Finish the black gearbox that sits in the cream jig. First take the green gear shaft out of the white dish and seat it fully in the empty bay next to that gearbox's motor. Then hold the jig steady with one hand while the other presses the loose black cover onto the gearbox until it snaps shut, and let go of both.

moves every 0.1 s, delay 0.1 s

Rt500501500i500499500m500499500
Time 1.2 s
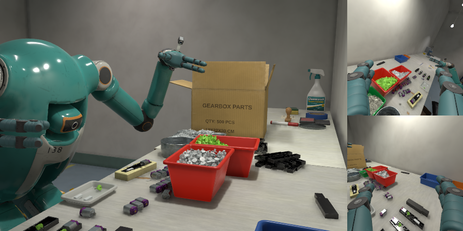C509 R442526390596509526527491404126t500425646i512574647m488574647e346573411 L507498538521507402406474478126t500575645i512426647m488426647e467562613

R504500504500498500500t500509500i500491500m500491500
R511500511501495500500t500512500i500488500m500488500
R517500518502493500500t500511500i500489500m500489500
R520499524502491500500t500508499i500490499m500490499
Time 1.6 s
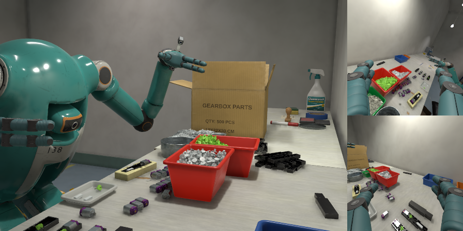C509 R445526393595509531532492406111t500435646i512563647m488563647e347573410 L507498538521507402406474478126t500575645i512426647m488426647e467562613

R522499528501489501500t500506500i500489500m500489500
R523499531501488501500t500506500i500489500m500489500
R522498533500487501500t500506500i500488500m500488500
R520498535500487501500t500507500i500489500m500489500
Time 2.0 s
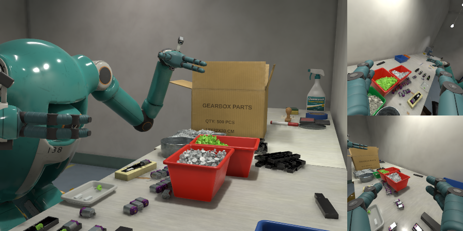C509 R454526404589509544545494411093t500442646i512552647m488552647e355572405 L507498538521507402406474478126t500575645i512426647m488426647e467562613

R519498536499487502500t500508500i500489500m500489500
R517498536499487502500t500508500i500488500m500488500
R515497536498487502500t500509500i500488500m500488500
R513497538497487503500t500509500i500488500m500488500
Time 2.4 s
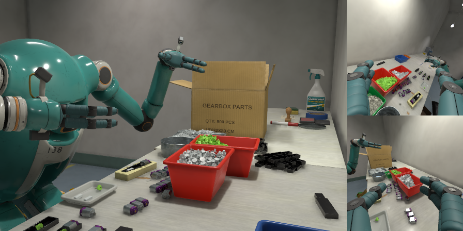C509 R463525422577512563564495423068t500452646i512537647m488537647e365571398 L507498538521507403406474478126t500575645i512426647m488426647e467562613

R511498538497487503500t500509500i500488500m500488500
R510499539496487503500t500511500i500487500m500487500
R508500539495487503500t500512500i500487500m500487500
R505501539494487503500t500512500i500494500m500494500
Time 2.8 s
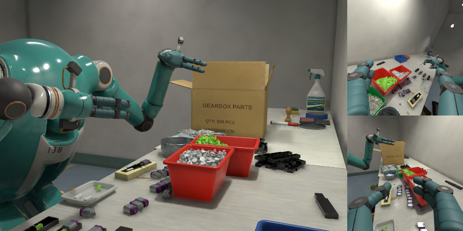C509 R468524439562519576578494437041t500464646i512523647m488523647e377567392 L507498538521507403406474478126t500575645i512426647m488426647e467562613

R502502539493487504500t500513500i500495500m500495500
R500503540492486504500t500513500
R499504540491486504500t500504499i500494499m500494499
R497507539489487504500t500514494i500487495m500487495
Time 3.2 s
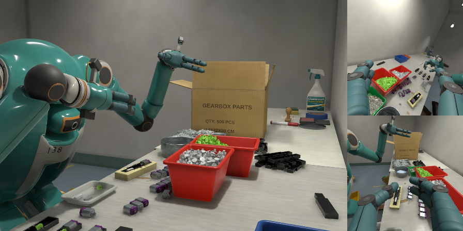C509 R468526456544531584589493455020t500479646i512516647m488516647e391560387 L507498538521507403406474478126t500575645i512426647m488426647e467562613

R493510537487487505500t500505499i500497499m500497499
R490513537485487505500t500512496i500494497m500494497
R488517534482487505500t500497502i500507502m500507502
R486521529480488506500t500496502
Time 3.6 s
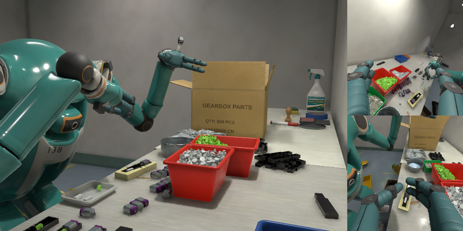C509 R465531473525551582597493475003t500489643i512509644m488509644e408552385 L507498538521507403406474478126t500575645i512426647m488426647e467562613

R486525522477489506500
R485527514475491505500
R486528504474493504500
R488528495473495503500
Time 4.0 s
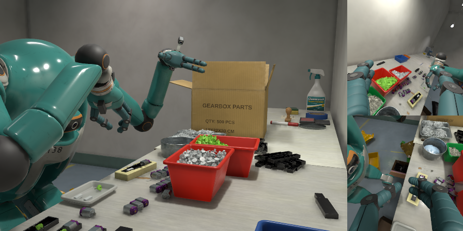C509 R458543481508578561600496492014t500484645i512515646m488515646e426540388 L507498538521507403406474478126t500575645i512426647m488426647e467562613

R491527486473498503500
R493525479473500502500
R495520472473501501500e514468501
R497515467474503500500e509457495
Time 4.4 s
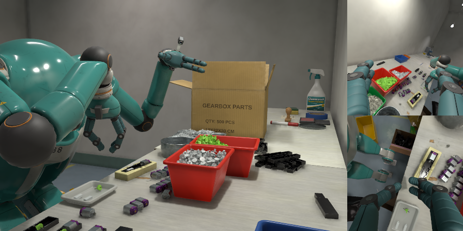C509 R454555473503597526600498495015t500484645i512515646m488515646e437531392 L507498538521507402406474478126t500575645i512426647m488426647e467562613

R499511464476505499500e504456494
R500508462478506498500e500460495
R500504464481506498500e497463494
R499501467483505498500e497464497
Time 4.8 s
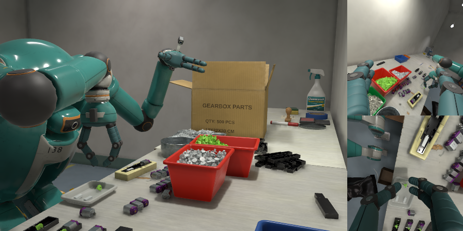C509 R454560456505599491599494489015t500484645i512515646m488515646e439513389 L507498538521507402406474478126t500575645i512426647m488426647e467562613

R500498473487505498500e496469498
R500497479490504499500e496475498
R500498487494503500500e498483501
R500499494
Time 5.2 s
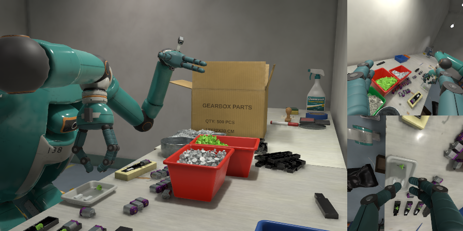C509 R453559445505596473598490484015t500484645i512515646m488515646e437500388 L507498538521507402406474478126t500575645i512426647m488426647e467562613

R500500499499500500500
hold
hold
R500501500 L500501500
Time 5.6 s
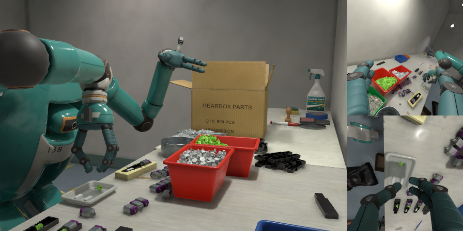C509 R453559444505596471598490483015t500484645i512515646m488515646e437498388 L507498538521507402406474478126t500575645i512426647m488426647e467562613

Re499499500 Le497500499
R500501500e499496500 Le493499497
R500501500e498494500 Le490497495
Re498493501 Le487497494
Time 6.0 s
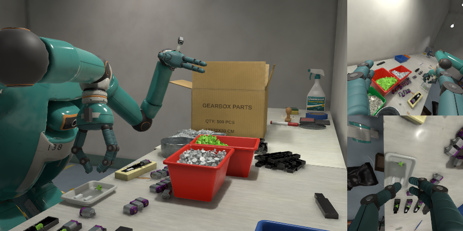C509 R453559444505596471598490483015t500484645i512515646m488515646e437497388 L507498538521507402406474478126t500575645i512426647m488426647e466562612

Re498492501 Le486496493
Re497492501 Le485495493
Re497491501 Le486494493
Re497491501 L500500500e488494494
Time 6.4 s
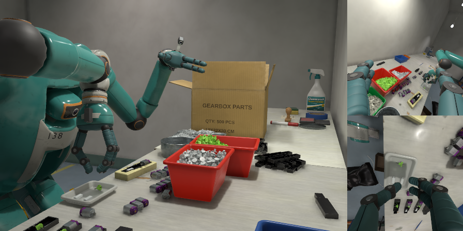C509 R453559444505596471598490483015t500484645i512515646m488515646e436494389 L507498538521507402406474478126t500575645i512426647m488426647e460560609

R500499500e497493501 L500499500e490495495
Re498495501 Le494496497
hold
hold
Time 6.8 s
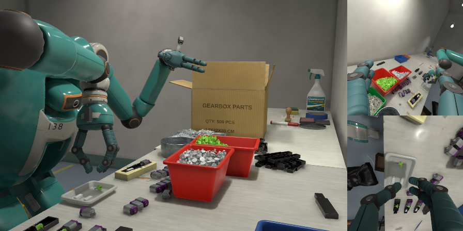C509 R453559444505596471598490483015t500484645i512515646m488515646e435491389 L507498538521507402406474478126t500575645i512426647m488426647e456557607

hold
hold
L499499500
R500501500
R499507502
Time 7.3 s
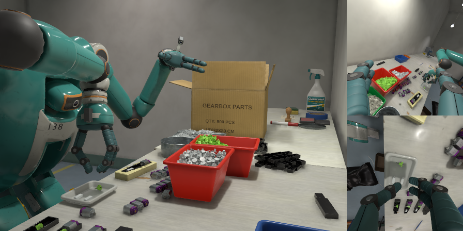C509 R453559444505596471598490483015t500484645i512515646m488515646e435491389 L507498538521507402406474478126t500575645i512426647m488426647e456557607

R497514505
R496516506500499499500
R497515505
R497513504
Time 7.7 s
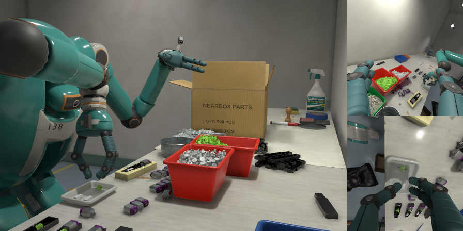C509 R453563446505596471598490483015t500484645i512515646m488515646e436495391 L507498538521507402406474478126t500575645i512426647m488426647e456557607

R498510504
R499505502
hold
R500500500
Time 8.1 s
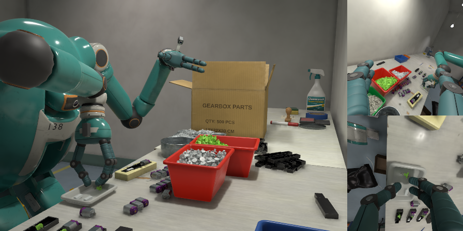C509 R452568447506596471598489484015t500484645i512515646m488515646e438498392 L507498538521507402406474478126t500575645i512426647m488426647e456557607

hold
R500501500
R500504500
R500508500
R500510500
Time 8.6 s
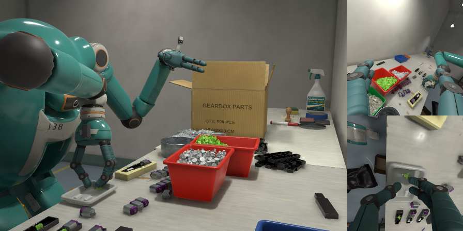C509 R452570447506596471598489484015t500484645i512515646m488515646e438499392 L507498538521507402406474478126t500575645i512426647m488426647e456557607

R500510500
R500508500
R501510500
Rt500503499i500497499m500497499
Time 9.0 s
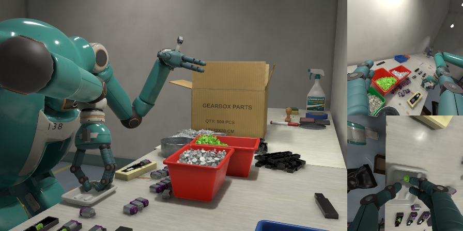C509 R452572447506596471598489484014t500484644i512516646m488515646e437500392 L507498538521507402406474478126t500575645i512426647m488426647e456557607

Rt500508498i500493499m500493498
Rt500513496i500489497m500489496
Rt500511495i500490497m500490496
R497507501t500504499i500494500m500496499
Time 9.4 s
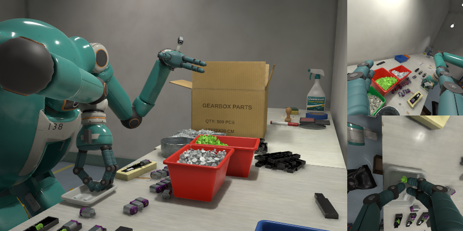C509 R453572447507596471598488484002t500492642i512512643m488510644e437501392 L507498538521507402406474478126t500575645i512426647m488426647e456557607

R497502500t500488505i500509506m500509504
R499497500i500514508m500510504
R501496499t500489505i500516508
R501495499t500492503i500514506
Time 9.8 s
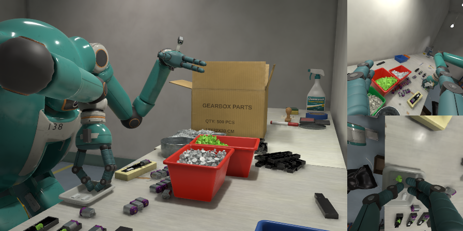C509 R452572448506596472598489484008t500487644i512512645m488513646e438501392 L507498538521507402406474478126t500575645i512426647m488426647e456557607

Ri500510503
Rt500499500i500502500
Ri500495498
Rt500502499i500494497
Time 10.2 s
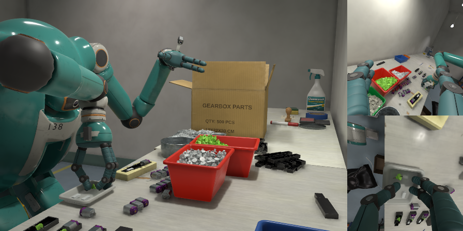C509 R452571447506596471598489484019t500482646i512522649m488515647e438500392 L507498538521507402406474478126t500575645i512426647m488426647e456557607

R500497500i500495498
R500493500
R499491501502500504500
R498490503504500511500
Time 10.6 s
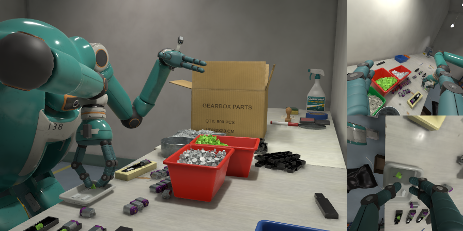C509 R452569447506596472598489484015t500483645i512516647m488515647e438499392 L507498538521507402406474478126t500575645i512426647m488426647e456557607

R498491506505501514500
R496494509505501515500
R495498510506500514500
R495500509505500513500
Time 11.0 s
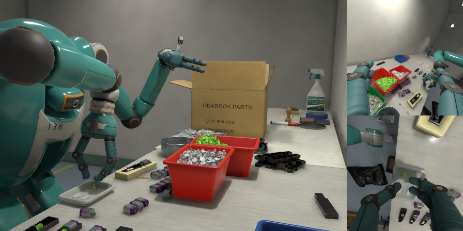C509 R450565451486597479598511483015t500483645i512516647m488515647e438497392 L507498538521507402406474478126t500575645i512426647m488426647e456557607

R497500506503501509500
R499500502
R500500500501500500500
hold
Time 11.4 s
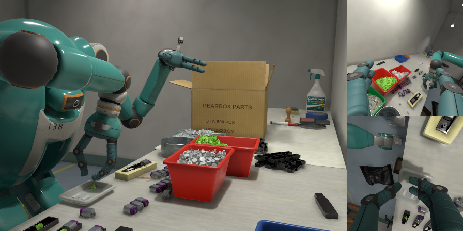C509 R449565453476596484596522484015t500483645i512516647m488515647e439498393 L507498538521507402406474478126t500575645i512426647m488426647e456557607

R500500500500500500500
R500503500
R499506499
R499506499
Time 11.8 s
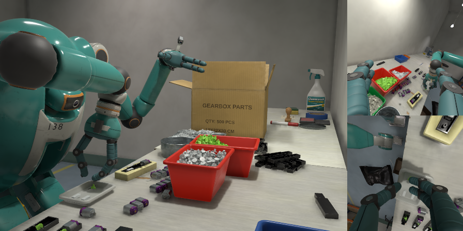C509 R449566453476596484596522484015t500483645i512516647m488515647e439498393 L507498538521507402406474478126t500575645i512426647m488426647e456557607

R500505499
R501504499
R501504499
R501503498
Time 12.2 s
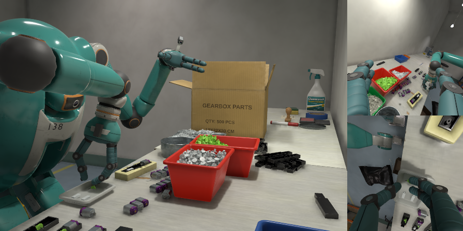C509 R449568452476596484596522484015t500483645i512516647m488515647e438500393 L507498538521507402406474478126t500575645i512426647m488426647e456557607

R501503498
R501502497
R501501497
R501500496
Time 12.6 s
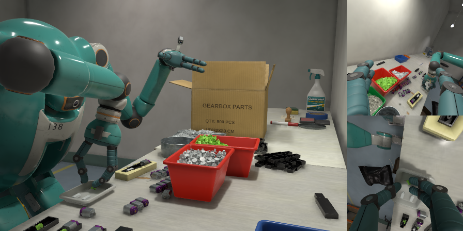C509 R449569451476596484596522484015t500483645i512516647m488515647e438500392 L507498538521507402406474478126t500575645i512426647m488426647e456557607

R501500496
R501500497
R500500497
R500499498
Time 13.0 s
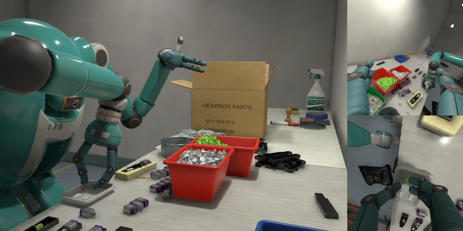C509 R450569450476596484596522484015t500483645i512516647m488515647e437500391 L507498538521507402406474478126t500575645i512426647m488426647e456557607

R501497500
R502494501
R502492501
R500494501498499496500
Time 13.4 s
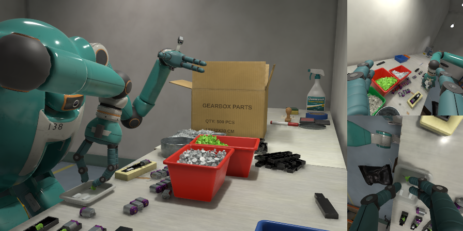C509 R450568450476596484596522484015t500483645i512516647m488515647e437499391 L507498538521507402406474478126t500575645i512426647m488426647e456557607

R499497500496498490500
R498499499495497487500
R498499498495497486500
R498500498495497486500
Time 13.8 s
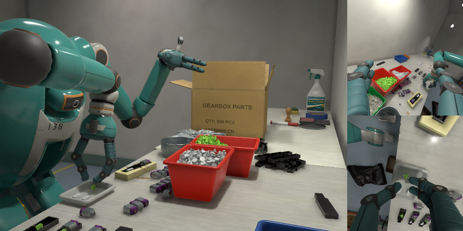C509 R450566449491597478599506486015t500483645i512516647m488515647e437498391 L507498538521507402406474478126t500575645i512426647m488426647e456557607

R498500499495497487500e505497505
R499500500497497491500
hold
R500500500500500499500
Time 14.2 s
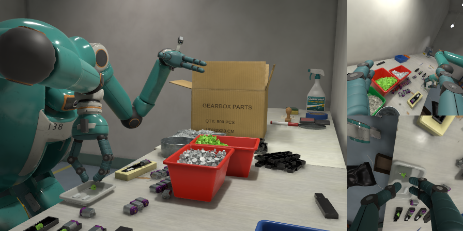C509 R450566449507596472599490490015t500483645i512516647m488515647e438497393 L507498538521507402406474478126t500575645i512426647m488426647e456557607

hold
R500500500
R501502501499502500500
R502506502499504500500
R502508502
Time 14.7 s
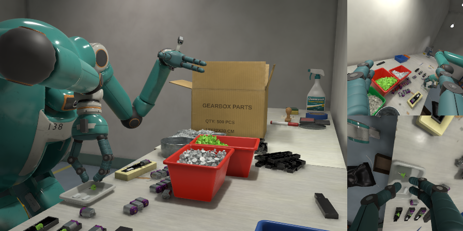C509 R450566449508596472599489490015t500483645i512516647m488515647e439497393 L507498538521507402406474478126t500575645i512426647m488426647e456557607

R501508501
R501506500500501500500
R500505500
hold
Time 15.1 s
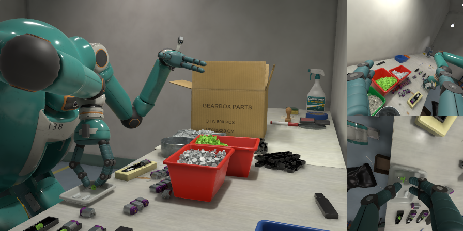C509 R451570449506595471598489486015t500483645i512516647m488515647e440500394 L507498538521507402406474478126t500575645i512426647m488426647e456557607

hold
hold
R500500501501499500500i500499500m500499500
R500501502t500502499i500498499m500498499
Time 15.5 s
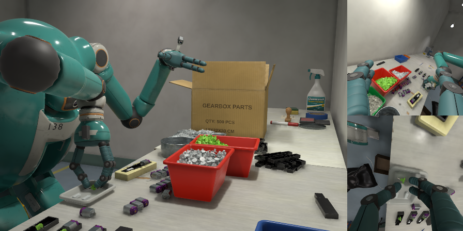C509 R451570450506595471598489486015t500483645i512516647m488515647e440500394 L507498538521507402406474478126t500575645i512426647m488426647e456557607

Rt500503500i500497500m500497500
R500501501t500502500i500499500m500498500
Ri500499500m500499500
R499501500i500499500m500499500
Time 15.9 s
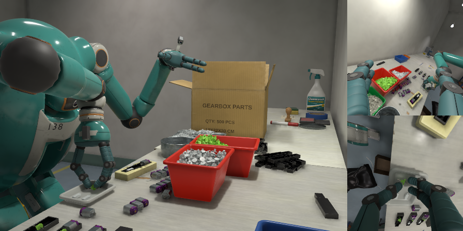C509 R451571450506596472599489487010t500486645i512514646m488513647e440500394 L507498538521507402406474478126t500575645i512426647m488426647e456557607

R499502500t500501500i500498500
R500503500i500499500
Rt500502500m500499500
Rt500500501m500500501
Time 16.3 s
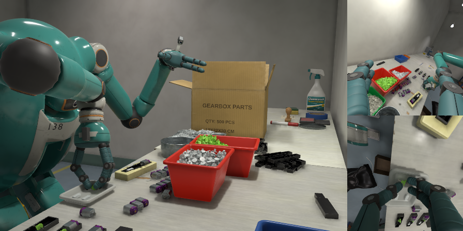C509 R451571450507596472599489487008t500487645i512512646m488512646e440501394 L507498538521507402406474478126t500575645i512426647m488426647e456557607

Rm500501500
Rm500501500
Rt500499500
Ri500501501
R500502500t500504500i500497501m500496500
Ri500496500m500495500
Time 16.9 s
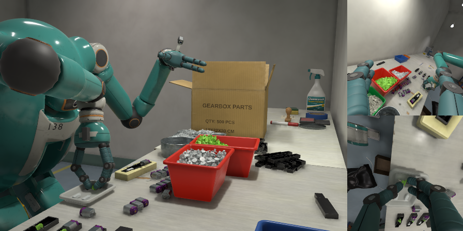C509 R451571450507596472599489487008t500487645i512512646m488513647e440501394 L507498538521507402406474478126t500575645i512426647m488426647e456557607

R499502500t500505500i500495500m500495500
Rt500505500i500500499m500494500
Rt500502499i500499499m500499499
Ri500498499m500499499
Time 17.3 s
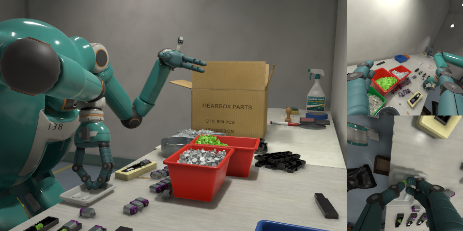C509 R451571450507596472598489487001t500492646i512512647m488507647e440501394 L507498538521507402406474478126t500575645i512426647m488426647e456557607

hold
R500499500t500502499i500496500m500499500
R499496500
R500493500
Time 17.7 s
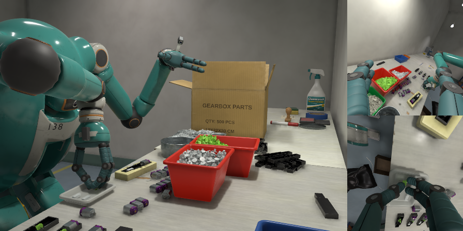C509 R450571450507596472599489487000t500491645i512511647m488506646e440501394 L507498538521507402406474478126t500575645i512426647m488426647e456557607

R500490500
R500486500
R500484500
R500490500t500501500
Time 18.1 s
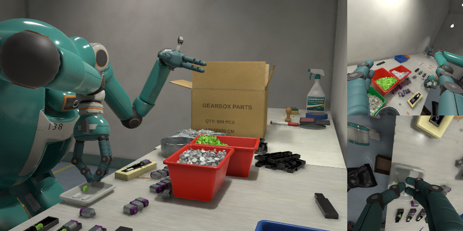C509 R450566450507596472599489487000t500493645i512509646m488506646e440498394 L507498538521507402406474478126t500575645i512426647m488426647e456557607

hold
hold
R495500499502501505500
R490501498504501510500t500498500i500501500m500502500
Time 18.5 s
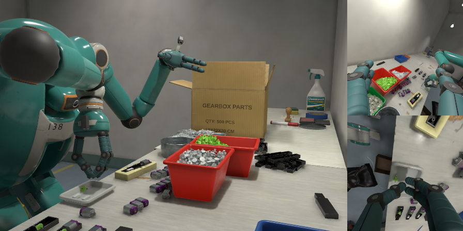C509 R450564450506596472599490487000t500494645i512508646m488506646e440496394 L507498538521507402406474478126t500575645i512426647m488426647e456557607

R487502497504501512500t500493500i500505500m500506500
R486502497504502512500t500490501i500507501m500509501
R487502498505502512500
R488502498505501511500i500504500
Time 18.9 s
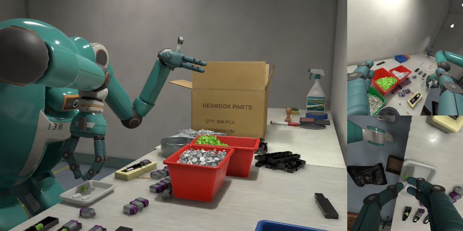C509 R444565449488597479598508484009t500486645i512513647m488512647e436497391 L507498538521507402406474478126t500575645i512426647m488426647e456557607

R489501498503501509500
R492501499503501507500m500501500
R496501500502501504500
hold
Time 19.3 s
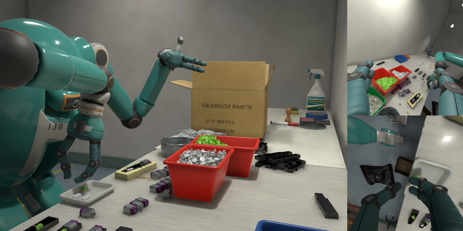C509 R440566449476596484596521484014t500484646i512516647m488515647e433498388 L507498538521507402406474478126t500575645i512426647m488426647e456557607

R500500500
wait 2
R500502500499499500500
R500503500
R501503499
